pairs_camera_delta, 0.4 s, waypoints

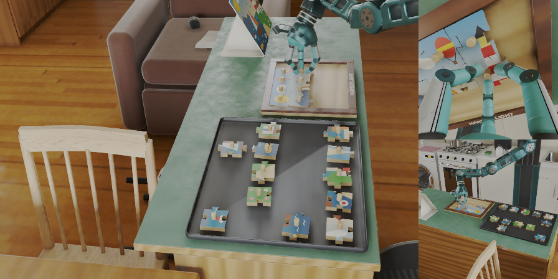R 300 -231 1757, 8 81 57, 89 -32 33, 22, tips 0 -20 153, 17 10 153, -16 10 152. Base. Camera 879, -7 -82 -57

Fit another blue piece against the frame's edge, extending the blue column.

position x=-7 y=-15 z=-15 rotation rx=+0.0 ry=+0.1 rz=+0.7 thumb thumb_x=+0 thumb_y=+0 thumb_z=+0 index index_x=+0 index_y=+0 index_z=-1 middle middle_x=-1 middle_y=+0 middle_z=+0 | base forward=+0 left=+0 turn_left=+0.0
